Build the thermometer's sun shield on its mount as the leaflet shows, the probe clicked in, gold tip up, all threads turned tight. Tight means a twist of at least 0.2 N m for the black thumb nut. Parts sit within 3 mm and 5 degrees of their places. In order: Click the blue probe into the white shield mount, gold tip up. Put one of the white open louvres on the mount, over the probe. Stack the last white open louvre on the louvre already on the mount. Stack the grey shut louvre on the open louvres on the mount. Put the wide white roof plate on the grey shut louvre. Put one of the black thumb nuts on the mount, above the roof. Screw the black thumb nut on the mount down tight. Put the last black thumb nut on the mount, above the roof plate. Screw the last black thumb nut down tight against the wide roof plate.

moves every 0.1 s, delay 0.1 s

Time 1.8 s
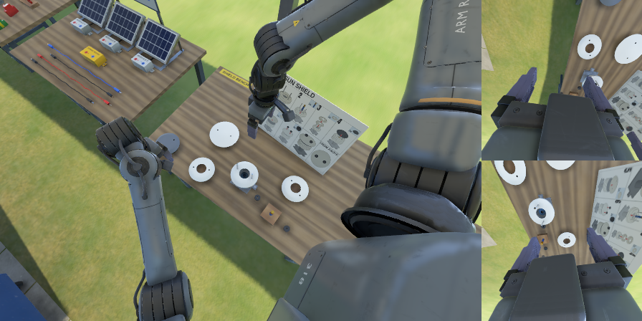C567 R516651345500600500556500583094e572532345 L435653303500600500556500583094e463626223

hold
B500499494
B500498480
B500496463
B500493449
B500492442
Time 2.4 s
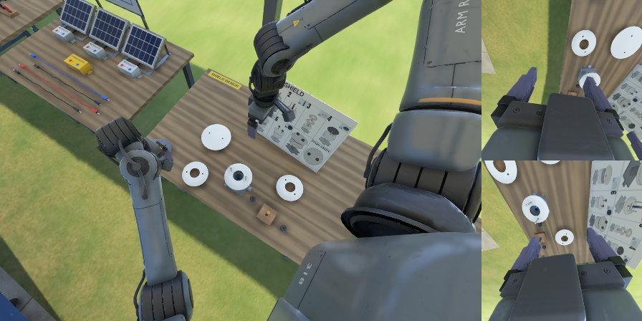C567 R516651345500600500556500583094e569532346 L435653302500600500556500583094e463626221

B501493443
B501495451
B500498465
B499500483
hold
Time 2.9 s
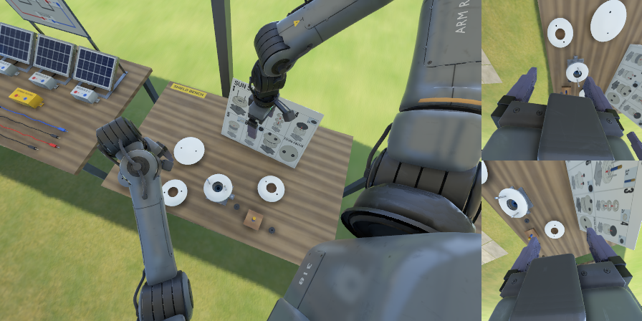C567 R516651345500600500556500583094e571532346 L435653303500600500556500583094e463626222

hold
hold
hold
hold
L499500500500501501500
L497502502500504504500
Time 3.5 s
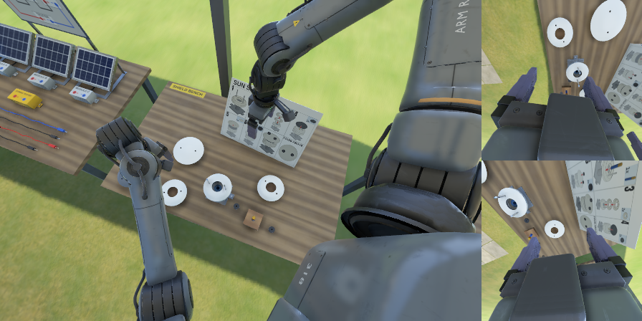C567 R516651345500600500556500583094e572532345 L435653303500600500556500583094e463626223

L494505505499509508500
L491507507498515513500
L488510511498521517500
L487514514497527520500
L489517517495533522500
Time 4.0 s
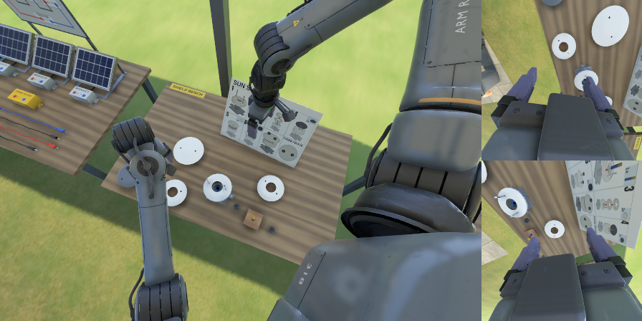C567 R516651345500600500556500583094e572532345 L431656306481598499572515568094e460626222

L492522520494538522500
L496527522493543522500
L501533522491546520500e482497490
L504538520491547517500e478493492
L505539515491545511500e478491492
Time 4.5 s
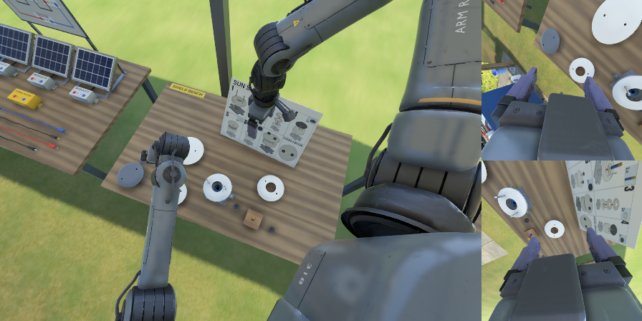C567 R516651345500600500556500583094e572532345 L427670317447583516584554499094e453626218

L506539508491541506500e479490494
L505537501492537501500e479488495
L502534493491532497500e480486496
L500532484489528495500e482485497
L498530476488524493500e483486497
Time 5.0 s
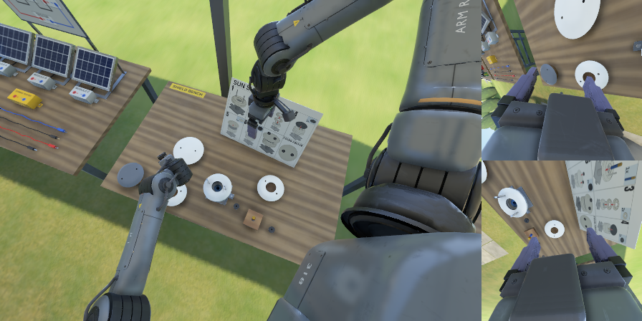C567 R516651345500600500556500583094e572532345 L429691320460583539552556435094e442619215

L496526470488520492500e484486497
L494521467488516492500e486487497
L493517466488512493500e489488498
L494512469490509493500e490489498
L494508474492506494500e492491499
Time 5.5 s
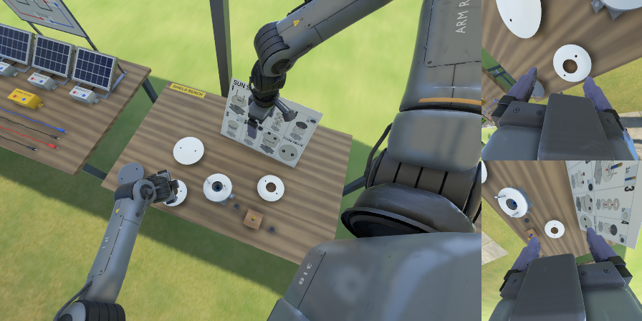C567 R516651345500600500556500583094e572532345 L427705303486595529529532410094e434612213

L495505480493504495500e496494500
L498503488496502497500e498497500
L499501495498501499500
hold
hold
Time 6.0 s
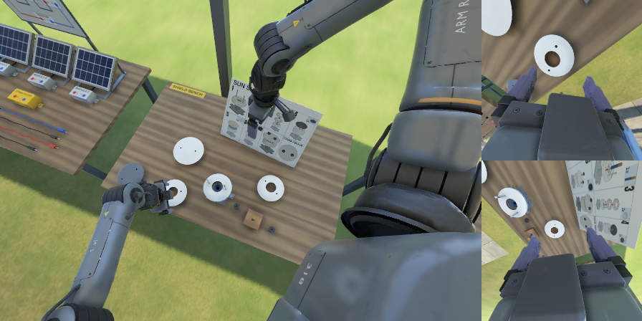C567 R516651345500600500556500583094e572532346 L425707294495598520524521405094e431609212

hold
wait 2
R502500501
R506501503
R509503505500500501500
R512504506501501501500
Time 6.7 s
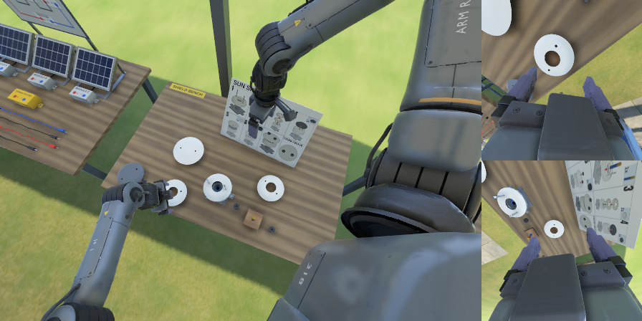C567 R517651346500600500556500583094e573533345 L425707294495598520524521405094e431609212

R514506506501501501500
R517508506500500501500
R519510504499500502500
R519513501499499502500e526517498
R519516497499498502500e525522498
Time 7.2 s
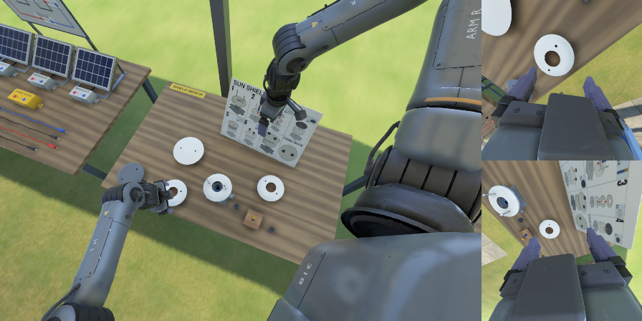C567 R525655349497600500557502582094e584537345 L425707294495598520524521405094e431609212

R518520493498497502500e526524497
R516523488497496502500e524528497
R512526481496495503500e522532497
R507528475496493503500e518536498
R501530469495490504500e514539498
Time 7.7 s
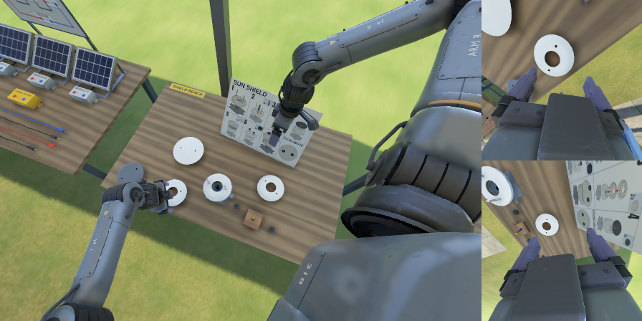C567 R534667344493600494551509586094e598552344 L425707294495598520524521405094e431609212

R495531463494488504500e509543499
R489530457494485505500
R483528452495483506500e497546499
R479526448495480506500e490546501
R475521446495477506500e481543503
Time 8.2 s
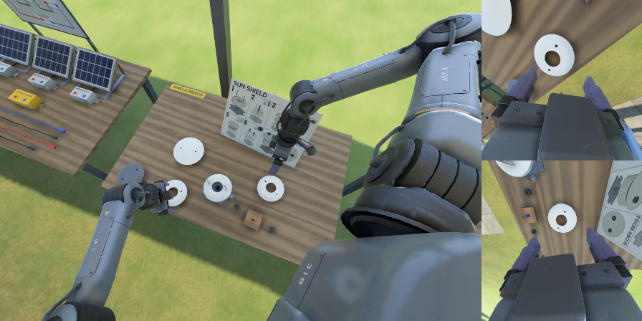C567 R531684322487597481526522594094e602577343 L425708294495598520524521405094e431609212

R476518445496475506500e475540503
R476514445497473507500e470537503
R477511446499471507500e464532505
R480508451500470507500e460527504
R484505456501469507500e457520504
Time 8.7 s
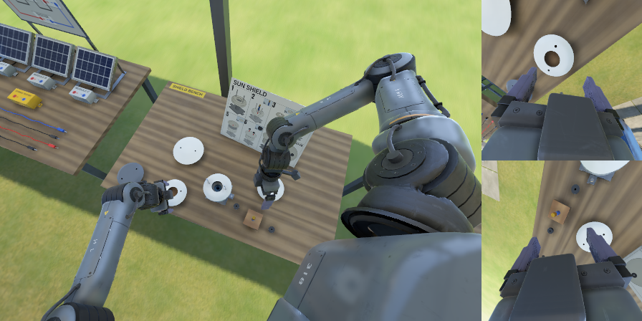C567 R518693291488594469474528593094e586598344 L425707294495598520524520405094e431609212

R489504462503468507500e455514504
R492504468505468507500e453510503
R496504475506469506500e453505502
R499504483507470505500e454499501
R501504491508471504500e457496500
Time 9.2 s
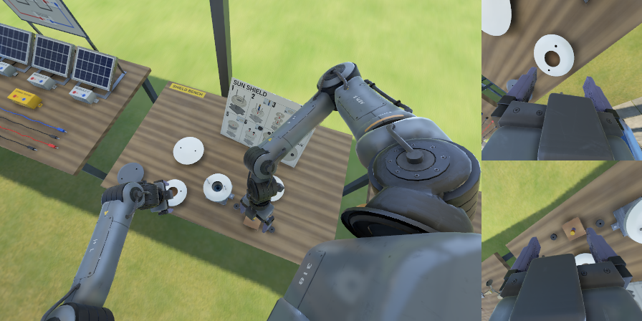C567 R512695271495595470422515561094e561605346 L425707294495598520524521405094e431609212

R502504497508472504500e459492499
R503504502508474503500e463490499
R503503507509476503500e466489498
R502502510509479502500e469488497
R502502511508482501500e473488497
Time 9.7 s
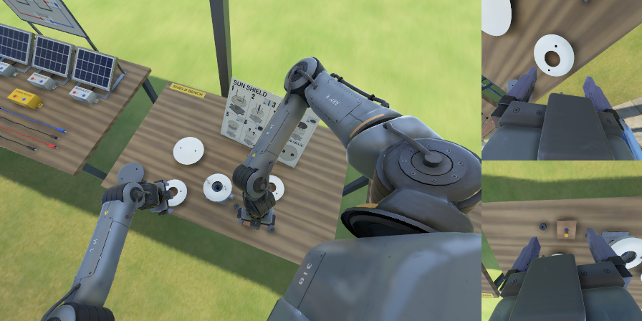C567 R513698270500599485401502514094e539601345 L425707294495598520524521405094e431609212

R501502512507484501500e478489497
R501501512506487501500e482490497
R501500510505490501500e486491498
R501500507504493500500e489494498
R500500504502496500500e494497498
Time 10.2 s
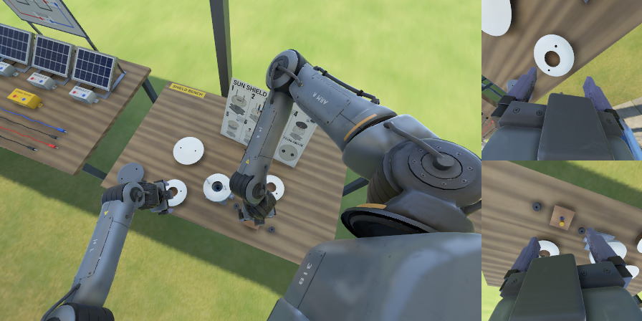C567 R514698276500600498401500485094e528595344 L425707294495598520524521405094e431609212

R500500502501498500500
hold
hold
R499497500 L500497499
R500496500 L500495498
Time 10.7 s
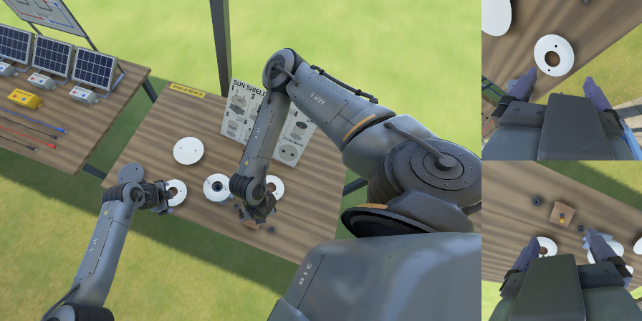C567 R514698278500600500402500481094e526594343 L425707294495598520524521405094e431609212

R500506500 L500505499
R500518499e509516498 L501518500
R500528499e515525496 L502528500
R500532500500500500460e511522495 L500532501501500500468
R500526500500501500460e505515495 L500527501
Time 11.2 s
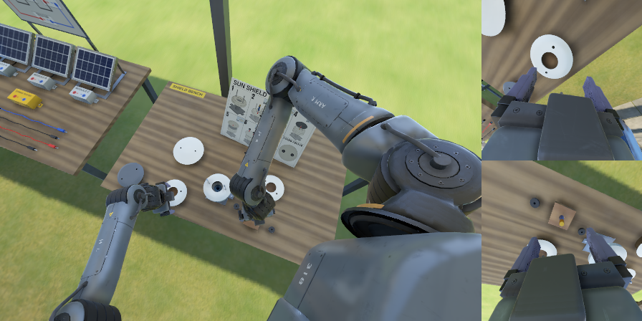C567 R514705277500600500402500481094e530600342 L426713293495598520524520405094e434611214

R500518500500500501460e502509496 L500518501
R500509500500500501461 L499509501
R500503501
hold
L500500500
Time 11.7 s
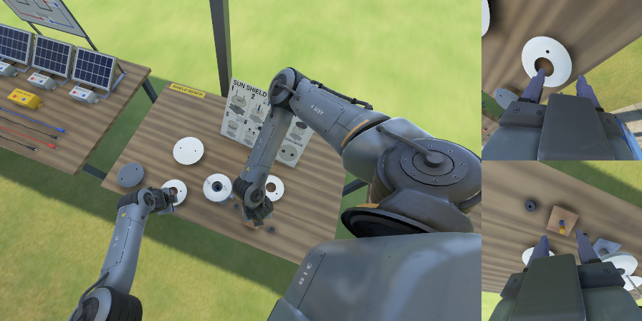C567 R514714277500600500402500482054e531605341 L425722294495598521524521405062e440615217

hold
hold
hold
R500507500
R499515501e506511496
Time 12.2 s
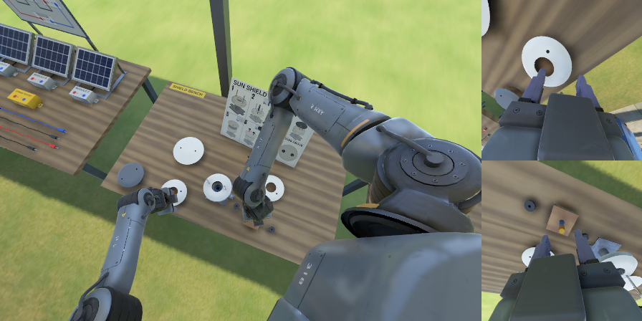C567 R514714277500600500402500482050e531605341 L425722294495598521524521405062e440615217

R499519501e512515496
R500519500e509514495
R500518500
R499515500
R500509500
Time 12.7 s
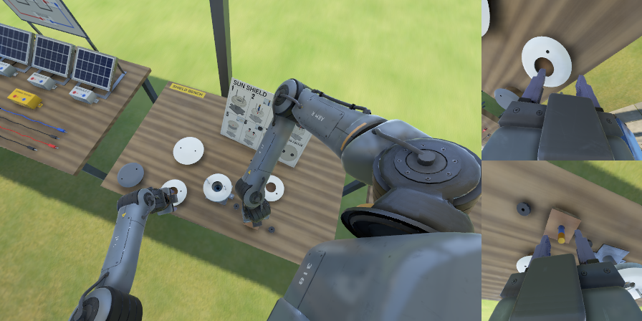C567 R513724278500600500402500482050e534611338 L426722294495598521524521405062e440615217

hold
hold
R500499500500500500460
R500500500500500500460
R500500500500500500460
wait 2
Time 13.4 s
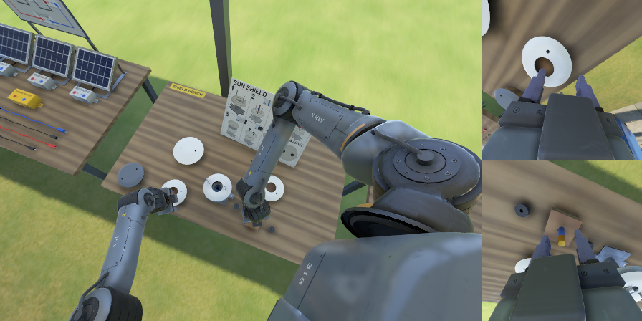C567 R513726278500600500402500482049e534612338 L425722294495598521524521405062e440615217

R499500500500500500466
hold
hold
hold
hold
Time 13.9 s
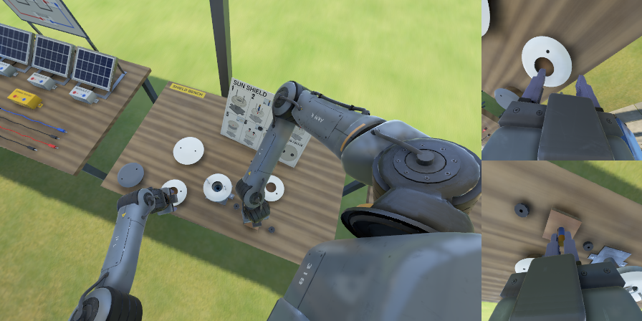C567 R513726278500600500402500482013e534612337 L425722294495598521524521405062e440615217

R500499500
R500494500
R500488500
R500484501
R500483500
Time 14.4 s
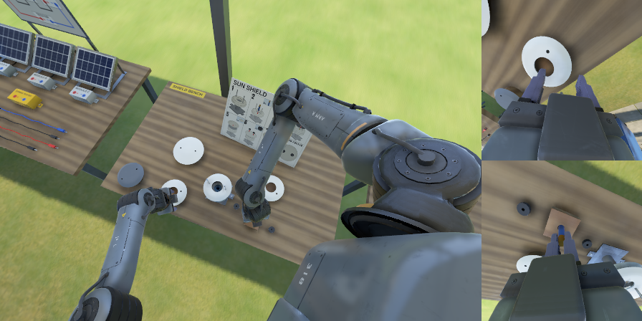C567 R513722278500600500402500482013e535611338 L425722294495598521524521405062e440615217

R501485500
R501488500
R500493500
hold
hold
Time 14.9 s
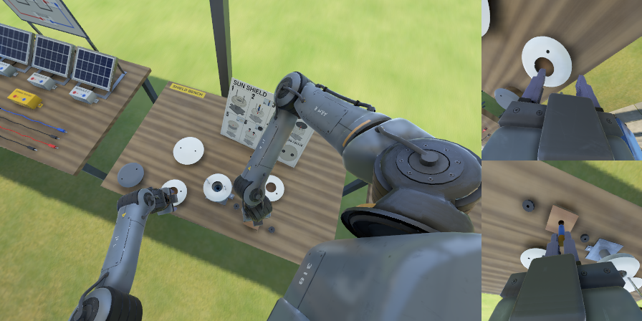C567 R513716278500600500402500482013e535608340 L425722294495598521524521405062e440615217

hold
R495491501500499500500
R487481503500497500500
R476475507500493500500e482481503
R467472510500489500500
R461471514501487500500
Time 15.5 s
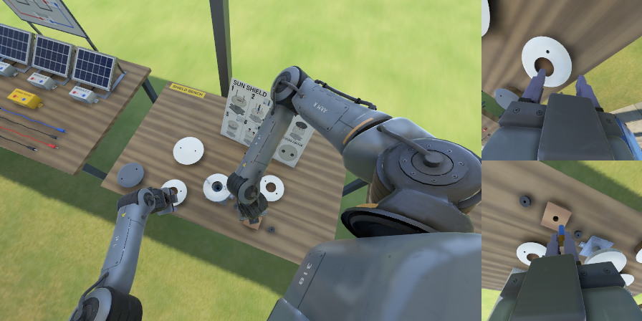C567 R508709279500600500403500476013e531603341 L426722294495598521524521405062e440615217

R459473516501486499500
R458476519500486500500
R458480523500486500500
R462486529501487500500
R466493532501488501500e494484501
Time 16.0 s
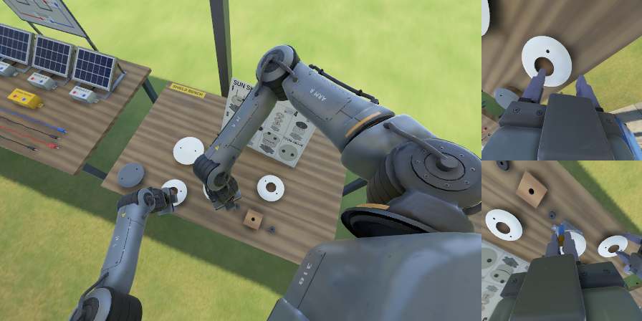C567 R485695289500600501413500451013e522590342 L425722294495598521524521405062e440615217

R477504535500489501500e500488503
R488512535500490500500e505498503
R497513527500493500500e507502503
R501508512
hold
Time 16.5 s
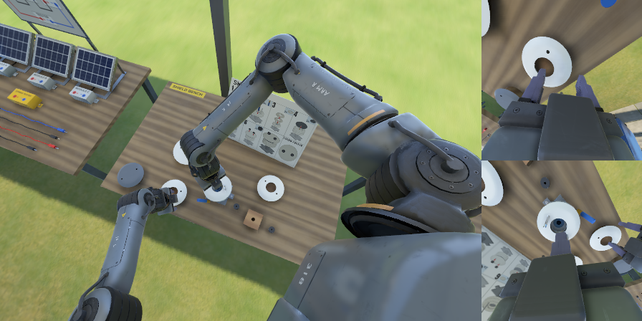C567 R474697306500600501424500435000e522586343 L426722294495598521524521405062e440615217

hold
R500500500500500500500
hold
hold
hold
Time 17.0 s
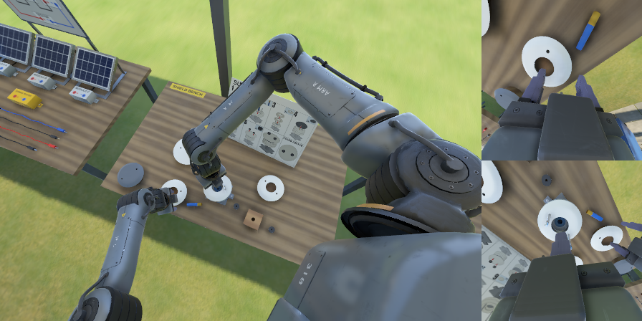C567 R474697307499600501424500435000e522586344 L425722294495598521524521405062e440615217

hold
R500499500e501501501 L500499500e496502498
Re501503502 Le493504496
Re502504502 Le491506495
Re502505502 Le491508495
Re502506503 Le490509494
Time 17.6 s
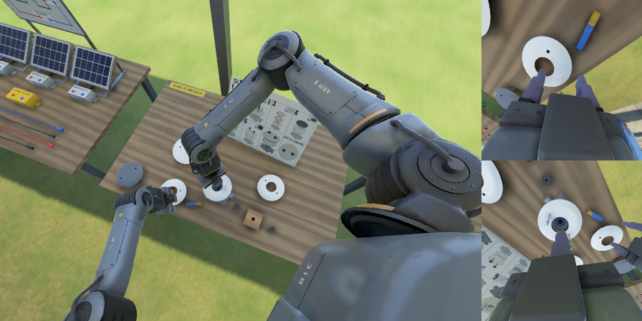C567 R474694307499600501424500435000e523584344 L425719294495598521524521405062e437614215

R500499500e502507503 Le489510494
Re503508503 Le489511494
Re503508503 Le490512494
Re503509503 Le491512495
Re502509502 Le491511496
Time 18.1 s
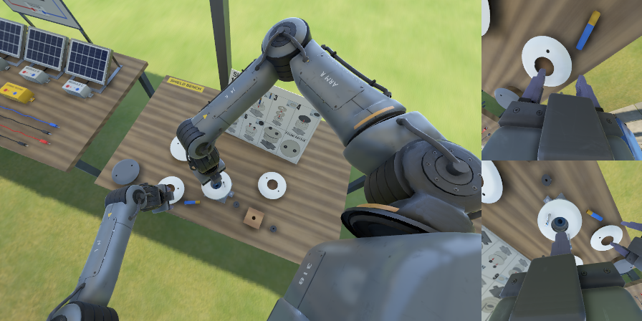C567 R474684307499600501424500435000e525579346 L425709294495598521524521405062e432610212

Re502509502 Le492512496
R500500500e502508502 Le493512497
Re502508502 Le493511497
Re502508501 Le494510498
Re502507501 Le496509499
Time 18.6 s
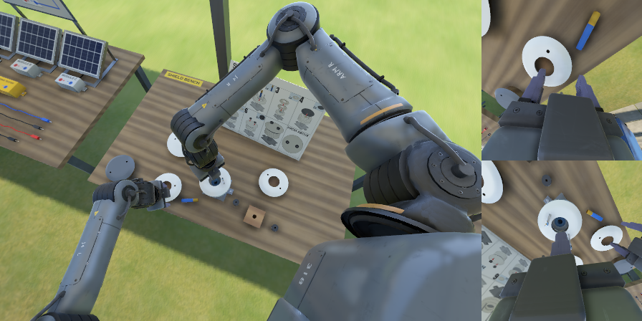C567 R474673307499600501424500435000e526572347 L425698294495598521524521405062e427605210

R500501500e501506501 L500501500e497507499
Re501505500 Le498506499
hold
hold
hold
